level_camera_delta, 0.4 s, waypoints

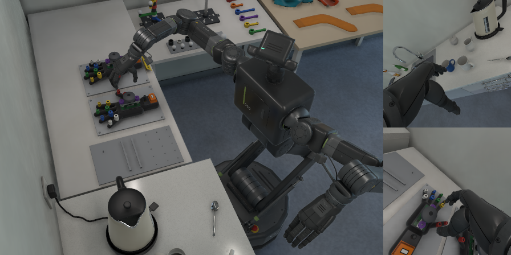R -243 1235 1216, 0 100 0, -92 0 -40, 70, tips 15 4 124, 24 89 125, 7 89 125, -9 40 66, -21 39 59. L 356 1051 480, 0 100 0, 83 0 55, 96, tips 15 12 123, 21 -106 124, 4 -106 125, -13 -107 122, -28 -104 102. Base. Camera 2250, 3 78 62, 100 -4 0

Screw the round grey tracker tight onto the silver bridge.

done
